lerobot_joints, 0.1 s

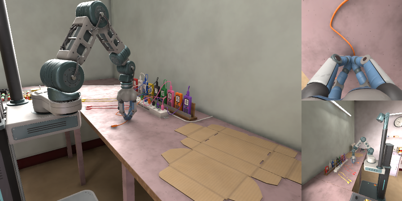R joints 79 -100 28 119 0 33 84, 409 -37 20, 0 0 -100, 46 -89 0, 0, tips 0 -9 158, 8 0 158, 0 10 158, -9 0 158. Torso joints 577. Base. Camera -42 -921 416, 54 79 -30, 83 -56 1
{"j1.pos": 78.7, "j2.pos": -100.0, "j3.pos": 28.2, "j4.pos": 119.1, "j5.pos": -0.3, "j6.pos": 32.8, "j7.pos": 84.4, "grip.pos": 0, "thumb_x.pos": 0.0, "thumb_y.pos": -9.4, "thumb_z.pos": 158.0, "index_x.pos": 8.0, "index_y.pos": 0.0, "index_z.pos": 158.4, "middle_x.pos": 0.0, "middle_y.pos": 9.8, "middle_z.pos": 158.3, "ring_x.pos": -9.2, "ring_y.pos": 0.0, "ring_z.pos": 157.7, "t1.pos": 577.3, "forward.pos": 0.0, "left.pos": 0.0, "turn_left.pos": 0.0}

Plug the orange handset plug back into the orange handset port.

{"j1.pos": 78.6, "j2.pos": -100.0, "j3.pos": 28.2, "j4.pos": 119.0, "j5.pos": -0.3, "j6.pos": 32.7, "j7.pos": 84.4, "grip.pos": 0, "thumb_x.pos": 0.0, "thumb_y.pos": 13.0, "thumb_z.pos": 144.1, "index_x.pos": -23.1, "index_y.pos": 0.0, "index_z.pos": 136.7, "middle_x.pos": 0.0, "middle_y.pos": -20.2, "middle_z.pos": 137.7, "ring_x.pos": 19.8, "ring_y.pos": 0.0, "ring_z.pos": 137.7, "t1.pos": 577.2, "forward.pos": 0.0, "left.pos": 0.0, "turn_left.pos": 0.0}
